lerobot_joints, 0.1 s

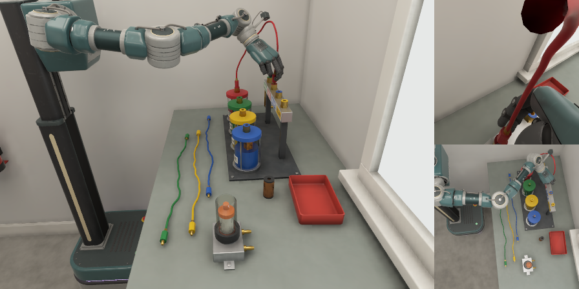R joints 80 11 -76 61 35 -89 113, 752 -43 1043, 30 18 -94, 50 -87 -1, 21, tips 15 29 124, 23 65 125, 6 65 125, -10 40 66, -22 39 59. Torso joints 747. Base. Camera 539 -1080 1356, 0 87 -49, 100 -2 -5
{"j1.pos": 80.2, "j2.pos": 11.5, "j3.pos": -75.6, "j4.pos": 60.5, "j5.pos": 34.6, "j6.pos": -89.2, "j7.pos": 112.6, "grip.pos": 22, "thumb_x.pos": 14.9, "thumb_y.pos": 28.6, "thumb_z.pos": 124.4, "index_x.pos": 23.4, "index_y.pos": 64.9, "index_z.pos": 125.2, "middle_x.pos": 6.3, "middle_y.pos": 65.0, "middle_z.pos": 125.1, "ring_x.pos": -9.9, "ring_y.pos": 40.5, "ring_z.pos": 65.8, "little_x.pos": -21.7, "little_y.pos": 39.4, "little_z.pos": 59.2, "t1.pos": 747.3, "forward.pos": 0.0, "left.pos": 0.0, "turn_left.pos": 0.0}

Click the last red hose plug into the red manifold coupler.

{"j1.pos": 80.4, "j2.pos": 11.4, "j3.pos": -75.7, "j4.pos": 60.3, "j5.pos": 34.6, "j6.pos": -89.3, "j7.pos": 112.3, "grip.pos": 22, "thumb_x.pos": 14.9, "thumb_y.pos": 28.7, "thumb_z.pos": 124.4, "index_x.pos": 23.5, "index_y.pos": 64.9, "index_z.pos": 125.2, "middle_x.pos": 6.2, "middle_y.pos": 64.9, "middle_z.pos": 125.0, "ring_x.pos": -9.9, "ring_y.pos": 40.4, "ring_z.pos": 65.5, "little_x.pos": -21.5, "little_y.pos": 39.2, "little_z.pos": 58.7, "t1.pos": 747.3, "forward.pos": 0.0, "left.pos": -0.1, "turn_left.pos": 0.0}
